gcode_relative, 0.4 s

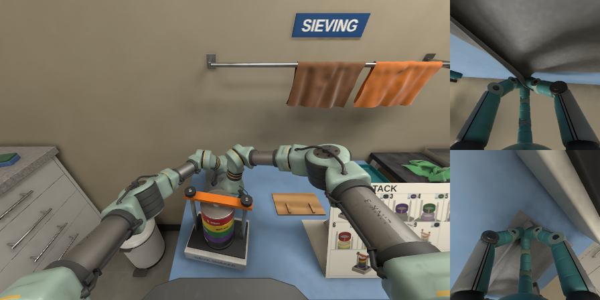R 544 -16 820, -12 12 -98, -3 99 13, 0, tips 0 -10 144, 5 4 143, -6 5 143. L 750 -31 836, 53 -50 -69, 13 84 -52, 0, tips 0 10 145, 5 -4 145, -5 -3 144. Base. Head 0 36. Camera 116 0 1421, 81 0 -59, 0 -100 0

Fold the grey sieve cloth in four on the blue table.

T1 G91 G1 X-0.2 Y-0.9 Z-0.4 A0.0 B0.0 C0.0 S0.0
T1 M100 (thumb) 0.0 -4.4 2.6
T1 M100 (index) 5.9 2.9 4.4
T1 M100 (middle) -5.3 2.6 4.0
T2 G91 G1 X-0.2 Y-1.3 Z-0.4 A0.0 B0.0 C0.0 S8.4
T2 M100 (thumb) 0.0 13.5 5.2
T2 M100 (index) 17.6 -10.3 8.2
T2 M100 (middle) -16.7 -9.8 8.3
